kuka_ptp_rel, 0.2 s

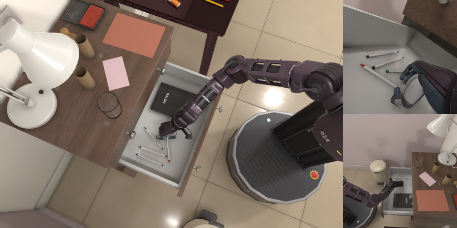R joints 16 51 -38 74 31 -32 60, 496 -375 499, 11 21 -97, 88 -48 0, 12, tips 14 22 91, 15 57 91, 5 37 62, -8 34 56, -18 33 51. Torso joints 470. Camera 618 -151 1657, -17 -26 -95, -83 56 0

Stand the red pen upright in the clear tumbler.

PTP_REL {A1 0.05, A2 -0.53, A3 -0.13, A4 -0.97, A5 -0.14, A6 0.64, A7 -0.26}
GRIP(12.3)
